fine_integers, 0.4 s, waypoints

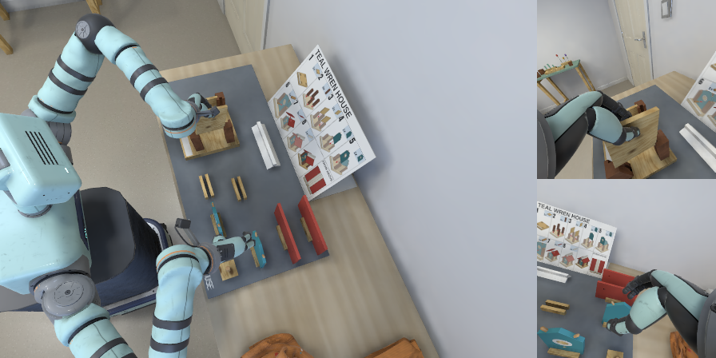R 501 -217 263, 13 43 -89, 96 -29 0, 48, tips 13 9 104, 18 70 105, 4 70 105. L 551 166 221, 49 -1 -87, 3 -100 2, 4, tips 15 -29 104, 18 -46 105, 4 -46 105. Base. Camera 463 -379 1044, 20 33 -92, 94 -34 9
50074,-21662,26320,-22568,-16806,-5343,4848,1273,881,10447,1766,6985,10525,355,6994,10532,55113,16626,22102,30249,521,7851,428,1470,-2918,10443,1786,-4628,10518,359,-4584,10518,0,0,0

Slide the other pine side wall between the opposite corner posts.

50037,-21662,26351,-22571,-16809,-5345,4840,1285,869,10487,1762,7005,10525,357,6952,10459,55067,16666,22568,30243,528,7853,0,1270,-4018,10043,1746,-3875,10311,394,-4239,10307,-20,11,4
